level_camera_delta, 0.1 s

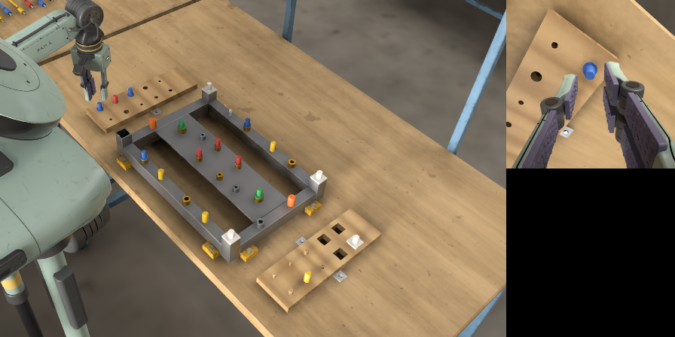R -350 1068 1245, 0 100 -1, -97 0 23, 26. Base. Camera 1146, 5 73 68, 100 -6 0

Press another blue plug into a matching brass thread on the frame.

R501500500501500500500
